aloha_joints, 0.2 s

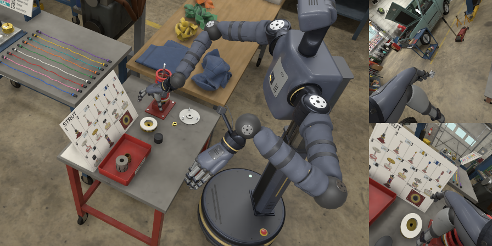R joints 62 38 -95 87 24 -64 105, 605 -215 177, 9 7 -99, 87 -49 5, 96, tips 15 -12 123, 24 106 124, 6 106 126, -10 40 66, -22 39 59. L joints 94 84 -70 117 70 -91 55, 470 430 552, 0 0 -100, -91 -42 0, 96, tips 15 12 123, 21 -106 124, 4 -106 125, -13 -107 122, -28 -104 102. Torso joints 859. Base. Camera 694 1038 1512, -14 -64 -76, -99 8 11
[1.640, 1.462, -1.214, 2.044, 1.230, -1.586, 0.951, 1.00, 0.015, 0.012, 0.123, 0.021, -0.106, 0.124, 0.004, -0.106, 0.125, -0.013, -0.107, 0.122, -0.028, -0.104, 0.102, 1.088, 0.662, -1.666, 1.523, 0.417, -1.121, 1.828, 1.00, 0.015, -0.012, 0.123, 0.024, 0.106, 0.124, 0.006, 0.106, 0.126, -0.010, 0.040, 0.066, -0.022, 0.039, 0.059, 0.859, 0.000, 0.000, 0.000]

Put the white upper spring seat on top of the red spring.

[1.638, 1.463, -1.215, 2.044, 1.229, -1.584, 0.952, 1.00, 0.015, 0.012, 0.123, 0.021, -0.106, 0.124, 0.004, -0.106, 0.125, -0.013, -0.107, 0.122, -0.028, -0.104, 0.102, 1.037, 0.581, -1.719, 1.342, 0.404, -0.962, 1.741, 1.00, 0.015, -0.013, 0.123, 0.024, 0.106, 0.124, 0.006, 0.107, 0.125, -0.010, 0.040, 0.066, -0.022, 0.039, 0.059, 0.860, 0.000, 0.000, 0.000]
